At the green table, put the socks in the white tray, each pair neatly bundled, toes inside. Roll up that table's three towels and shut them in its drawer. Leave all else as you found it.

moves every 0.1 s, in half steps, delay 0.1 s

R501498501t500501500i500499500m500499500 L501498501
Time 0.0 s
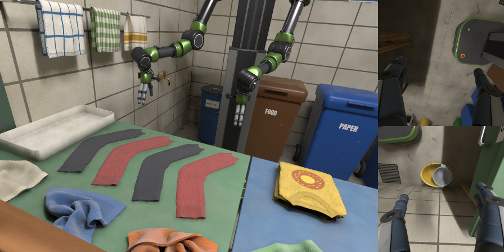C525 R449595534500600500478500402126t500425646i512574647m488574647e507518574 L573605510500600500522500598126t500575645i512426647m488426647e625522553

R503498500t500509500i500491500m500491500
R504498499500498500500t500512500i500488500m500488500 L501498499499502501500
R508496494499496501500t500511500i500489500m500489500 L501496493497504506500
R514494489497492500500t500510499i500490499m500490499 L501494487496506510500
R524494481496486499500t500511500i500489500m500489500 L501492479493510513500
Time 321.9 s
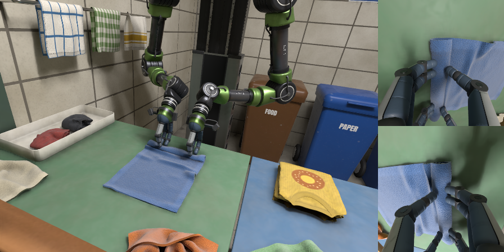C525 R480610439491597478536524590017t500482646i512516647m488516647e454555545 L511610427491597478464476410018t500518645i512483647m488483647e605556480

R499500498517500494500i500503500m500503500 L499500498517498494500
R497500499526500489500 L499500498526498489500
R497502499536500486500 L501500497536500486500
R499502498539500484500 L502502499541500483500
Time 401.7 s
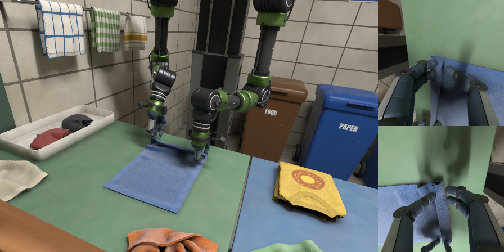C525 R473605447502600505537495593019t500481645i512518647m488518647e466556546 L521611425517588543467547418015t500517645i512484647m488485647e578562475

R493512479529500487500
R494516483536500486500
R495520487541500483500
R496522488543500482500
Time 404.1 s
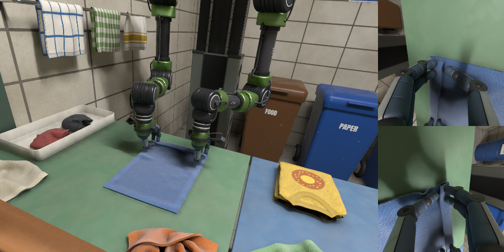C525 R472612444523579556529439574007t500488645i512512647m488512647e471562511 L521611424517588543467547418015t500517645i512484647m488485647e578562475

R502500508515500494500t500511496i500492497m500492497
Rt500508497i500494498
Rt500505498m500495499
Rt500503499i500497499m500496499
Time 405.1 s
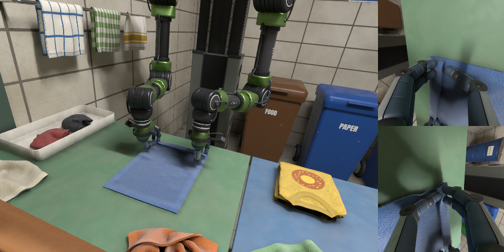C525 R472612445524578559529437572001t500491645i512510646m488510647e471562513 L521611424517588544467547418015t500517645i512484647m488485647e578562475

R502490504463500515500
hold
hold
hold
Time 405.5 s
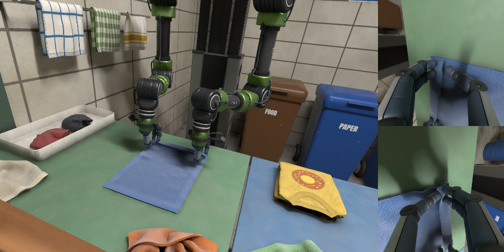C525 R472611445517588543533453582001t500491646i512510647m488509646e471562521 L521611425517588543467547418015t500517645i512484647m488485647e578562475

hold
hold
R501498502496500502500
R500498500491500505500t500498500i500501500m500502500
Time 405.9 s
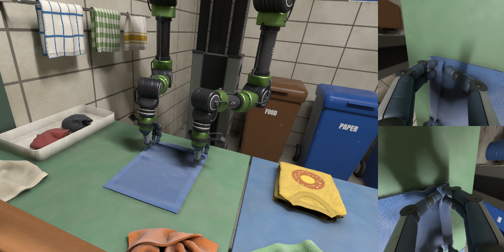C525 R472611445517589543533454582001t500491646i512510646m488509646e471562522 L521611424517588543467547418015t500517645i512484647m488485647e578562475

R498496496481500507500t500493500i500505500m500506500
R497494495472500512500t500491500i500507500m500508500
R499486498464500514500t500492500
R501478502461500516500i500504500
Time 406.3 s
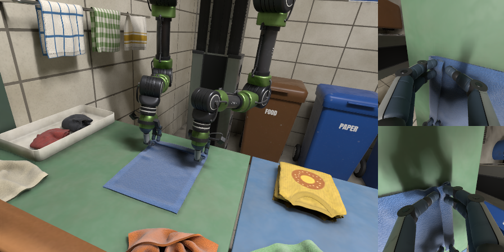C525 R472610444513593533535464587013t500484646i512515646m488515646e471561528 L521611424517588543467547418015t500517645i512484647m488485647e578562475

R502474508461500516500
R504474512463500515500
R506480517468500512500
R510488524473500509500
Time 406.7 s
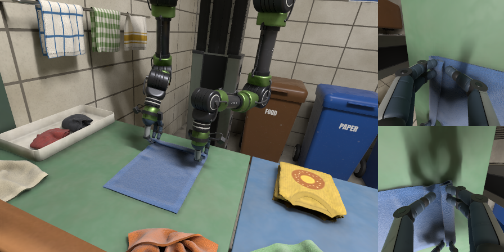C525 R472607445505599513537487592019t500481646i512517646m488517647e468558541 L521611425517588543467547418015t500517645i512484647m488485647e578562475

R513494529481498507500
R513496534487498505500
R511498530
R509500522496500502500
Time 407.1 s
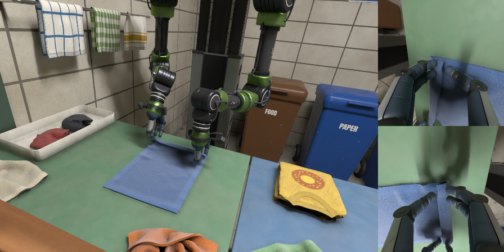C525 R473605449501600502537498593019t500481646i512518646m488517647e463554549 L521611425517588543467547418015t500517645i512484647m488485647e578562475

R506500512
hold
hold
hold
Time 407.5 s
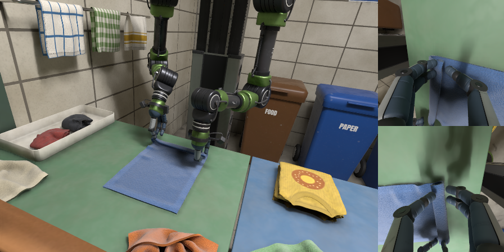C525 R474606451500600501537499593019t500481646i512518646m488517647e462553551 L521611425517588543467547418015t500517645i512484647m488485647e578562475

R503506505492502502500 Lt500502500i500498500m500498500
R505514509485502506500
R503524510480500508500 Lm500498500
R504530507480498508500
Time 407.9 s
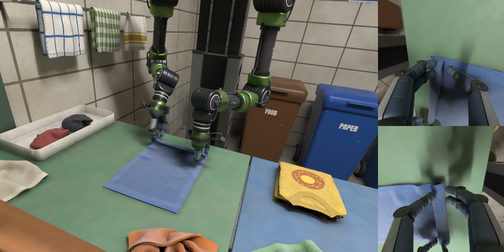C525 R474607451498600495538506593019t500481646i512518646m488517647e459552553 L521611425517588543467547418018t500518645i512483647m488483647e578562475

R502532504481498507500 L501498502496500502500
R501528502487500505500 L500498500495500503500
R500518500 L500494500485500506500
R502510499496500500500 L500490500478500509500
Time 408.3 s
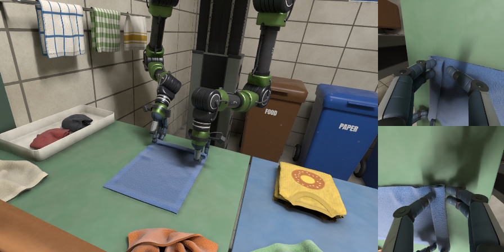C525 R474612451495599486537515592019t500481646i512518646m488517647e454550556 L520610424516590541467544416019t500519645i512482647m488482647e579562476

L502486504468500512500
L503482505463500515500
R501500502 L505480509461500516500
L506478511461500516500
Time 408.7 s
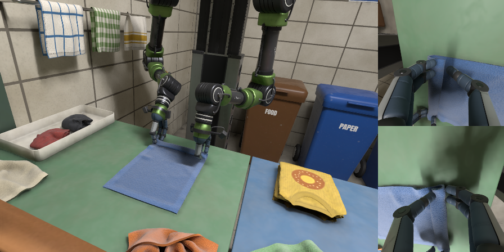C525 R475612451495599485537515592019t500481646i512518646m488517647e454550556 L520608425509597523464525410019t500519645i512482647m488482647e587561482

L506482512466500513500
L507488514472500510500
L507494519480500508500
L510498524483500506500
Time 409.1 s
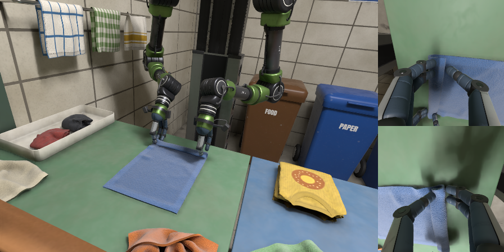C525 R475612451495599485537515592019t500481646i512518646m488517647e454550556 L521606426503600506463507407019t500519645i512482647m488482647e598558487

L513500529489500506500
L511500530493500504500
L510500524
Rt500501500 L507502519498500501500
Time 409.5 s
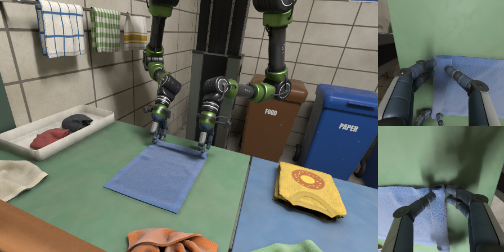C525 R475612451495599485537515592019t500481646i512518646m488517647e454550556 L523606431500600501463501407019t500519645i512482647m488482647e605555488

hold
hold
hold
hold
L502506504493500504500
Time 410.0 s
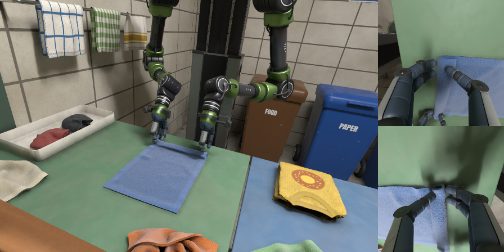C525 R475612451495599485537515592019t500482646i512518646m488517647e454550556 L523606432500600500463500407019t500519645i512482647m488482647e606555488

L503514505487500505500
L504524507481500507500
L503528505480500508500
Rt500500499 L501530502481500507500
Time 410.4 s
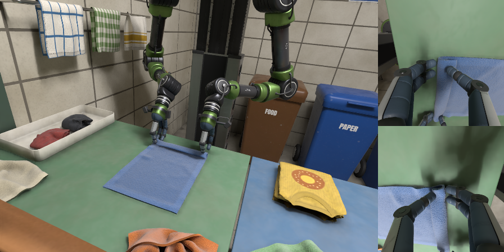C525 R475612451495599485537515592019t500482646i512518646m488517647e454550556 L524609432497600492464491407019t500519645i512482647m488482647e611553486

L499526498485502506500
Rt500499500 L499518498
hold
hold
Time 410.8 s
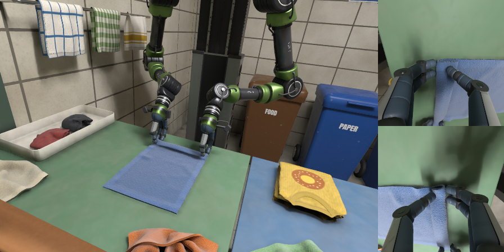C525 R475612451495599485537515592019t500481645i512518646m488517647e454550556 L524612432495599485463484408019t500518645i512482647m488482647e614552485

hold
R498498496t500503500i500496500m500496500 L498500496t500497500i500504500m500504500
R496498493t500504500i500495500m500495500 L496500493t500496500i500505500m500505500
R495498491t500504500m500495500 L495500491t500496500i500505500m500505500
R496498493t500504500i500495500m500495500 L498500492t500496501i500506500m500506500
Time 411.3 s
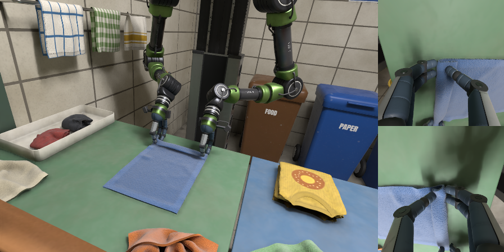C525 R474612451495599486537515592014t500483645i512514647m488514647e455550556 L523612431494599485463484408013t500515645i512486647m488486647e613552485

R498498492498500501500t500505500i500495500m500495500 L498500492t500496501i500506500m500506500
R498498492i500495500m500494500 L499498494498498501500t500495500i500506499
Rt500505500i500494500m500494500 L497500495t500494499i500507499m500506499
R497498495t500506499i500494499m500493499 L497500495t500498499i500507499m500507499
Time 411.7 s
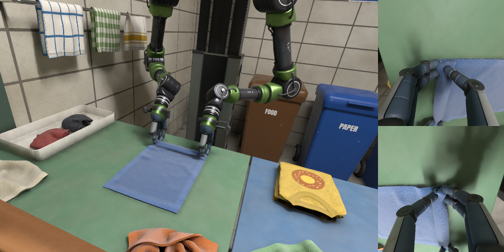C525 R474612450495599485537516592007t500486646i512511647m488511647e456550555 L523612430494599485463484408006t500513646i512489647m488489648e613553486

Rt500506499i500493499m500493499 L500502496500500500500i500506499m500507499
Rt500507499i500493499m500493499 Li500506500m500503499
Rt500502499i500493499m500493499 Li500506500
Rt500503499i500497499m500497499 Lt500496499i500502499m500505498
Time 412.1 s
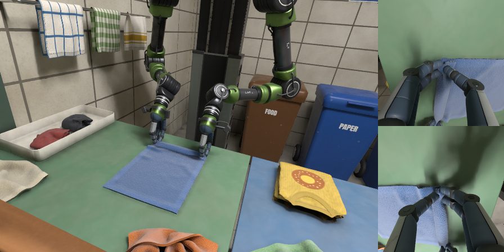C525 R474612449494599485537516592002t500488647i512507648m488507648e456550555 L523612430494599485464483408002t500513646i512496647m488491648e612553486

Rt500509497i500494497m500493497 Lt500491497i500504497m500509497
Rt500513495i500491496m500491496 Lt500487495i500506496m500512496
Rt500515493i500489495m500489495 Li500506496m500512495
hold
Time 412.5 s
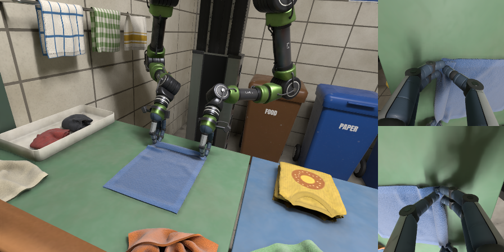C525 R474612449494599485537516592000t500489646i512505647m488505647e456550555 L523612430494599485464483408000t500510645i512501644m488491648e612553486

Rt500514494 Lt500489495
R500498500504500500500 L501498502504500498500i500503499
R501494502510500497500 L501492502510500497500
R499486503519500493500 L501486502520500492500
R499480503530500489500 L503480501530500489500
